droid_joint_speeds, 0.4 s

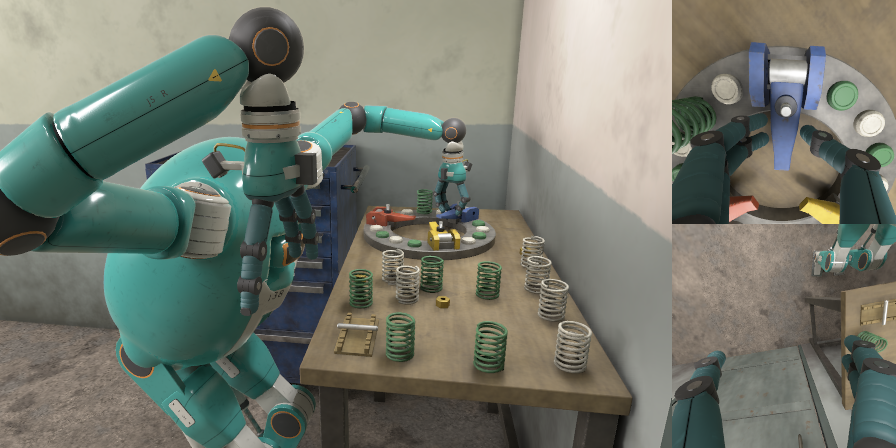R joints 109 120 -44 113 124 -115 -58, 328 -418 1069, 0 0 -100, 0 100 0, 126, tips 0 -75 146, 12 74 147, -12 74 147. L joints 114 113 -92 93 -78 81 -33, 442 567 867, 3 6 -100, 80 -61 -1, 35, tips 0 27 145, 12 -26 147, -12 -24 146. Torso joints 351. Base. Camera 544 -878 1287, -29 90 -31, 95 30 -2

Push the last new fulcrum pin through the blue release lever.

[0.00, 0.00, 0.00, 0.00, 0.00, 0.00, 0.00, 0.00, 0.000, 0.000, 0.000, 0.000, 0.000, 0.000, 0.000, 0.000, 0.000, 0.15, 0.05, 0.34, 0.40, 0.04, 0.41, 0.26, 0.69, 0.000, -0.002, 0.000, 0.000, 0.000, 0.000, 0.000, 0.000, 0.000, 0.000, 0.000, 0.000, 0.000]
